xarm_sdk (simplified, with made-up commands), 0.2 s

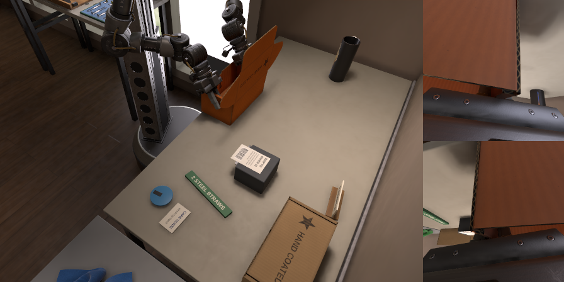R 328 -350 83, 53 -33 -78, 39 91 -12, 14. L 442 -116 75, 55 -25 -80, 42 91 0, 9. Base. Camera 463 -1210 884, -12 64 -76, 98 20 1
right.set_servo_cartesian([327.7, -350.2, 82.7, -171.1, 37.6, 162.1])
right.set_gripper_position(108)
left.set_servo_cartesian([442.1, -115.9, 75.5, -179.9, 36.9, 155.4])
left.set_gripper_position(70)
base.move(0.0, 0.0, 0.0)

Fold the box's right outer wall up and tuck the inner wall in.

right.set_servo_cartesian([332.8, -356.4, 82.8, -166.0, 41.9, 164.9])
right.set_gripper_position(67)
left.set_servo_cartesian([441.7, -116.3, 70.2, -179.9, 37.8, 155.0])
left.set_gripper_position(0)
